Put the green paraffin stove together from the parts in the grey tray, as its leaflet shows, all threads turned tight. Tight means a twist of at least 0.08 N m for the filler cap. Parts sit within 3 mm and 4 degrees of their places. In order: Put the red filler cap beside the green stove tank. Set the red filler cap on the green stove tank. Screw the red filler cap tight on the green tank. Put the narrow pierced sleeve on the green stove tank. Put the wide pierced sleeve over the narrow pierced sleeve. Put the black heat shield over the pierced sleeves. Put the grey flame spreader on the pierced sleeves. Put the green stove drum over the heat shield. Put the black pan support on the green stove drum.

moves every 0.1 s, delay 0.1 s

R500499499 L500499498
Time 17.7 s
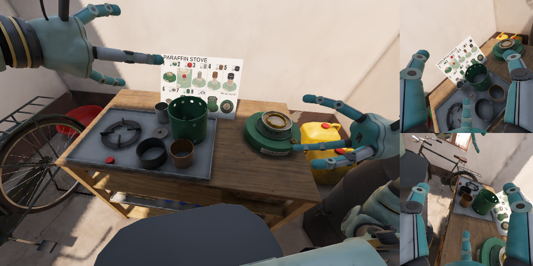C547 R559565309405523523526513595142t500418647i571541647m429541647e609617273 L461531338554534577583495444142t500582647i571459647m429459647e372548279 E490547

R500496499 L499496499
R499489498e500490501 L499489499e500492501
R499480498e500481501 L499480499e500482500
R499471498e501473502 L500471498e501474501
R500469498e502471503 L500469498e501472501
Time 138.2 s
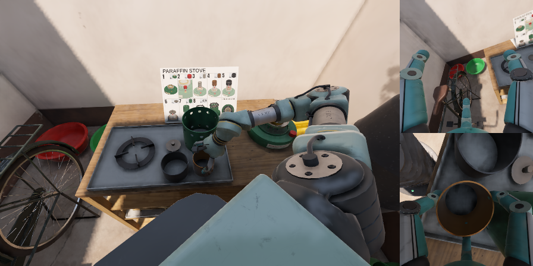C549 R504648342466594502504500600091t500444647i546527646m457525646e591571340 L368530270477535591596495526142t500582647i571459647m429459647e372549160 E462549

R502458500500506500500
R503450501500510500500
R506445502500512500500
R510441504500513500500
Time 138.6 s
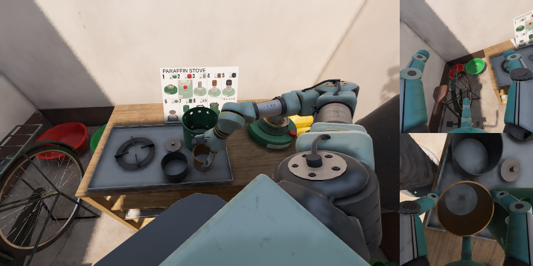C549 R505634342466594505513500599091t500444647i546527647m457525646e594564339 L368530270477535591596495526142t500582647i571459647m429459647e372549160 E462549

R515440507500514500500
R520441510500514500500
R525444513500514500500
R530447516500514500500
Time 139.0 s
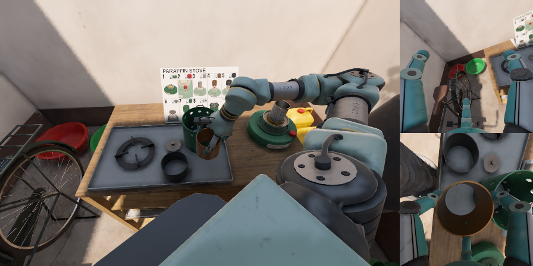C549 R510612346468594511530499595091t500444647i546527647m457525646e601555335 L368530270477535591596495526142t500582647i571459647m429459647e372549160 E462549

R534451519500514500500
R538455521500514500500
R542460523500514500500
R545464526500514500500
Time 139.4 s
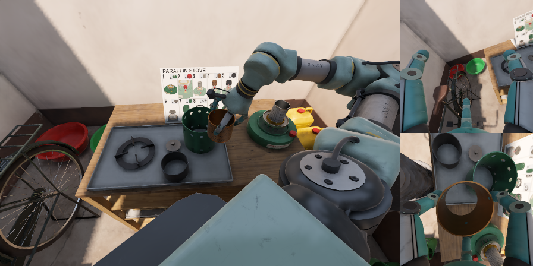C549 R523595353470594516546500589091t500444647i546527647m457525646e609548326 L368530270477535591596495526142t500582647i571459647m429459647e372549160 E462549

R548470528500515500500
R550474528500515500500e517494476
R552480529501514500500
R552484529501514500500
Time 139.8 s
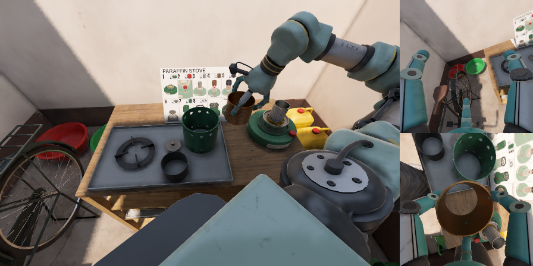C549 R543584365473594522564500577091t500444647i546527646m457525646e616545316 L368530271477535591596495526142t500582647i571459647m429459647e372549160 E462549

R553489530500514499500
R553492530500515499500
R554496530500515499500
R554499530501514499500e504498492
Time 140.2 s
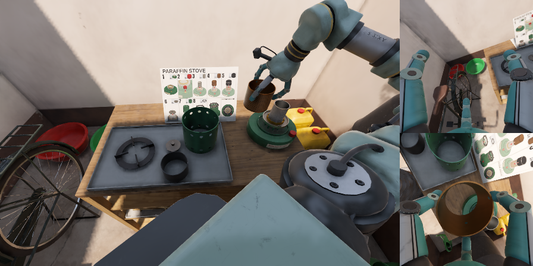C549 R562581377478594526577500564091t500444647i546527646m457525646e619542310 L368530271477535591596495526142t500582647i571459647m429459647e372549160 E462549

R554504530501514500500
R553507530501514500500
R552512529500515499500
R549516528500514499500
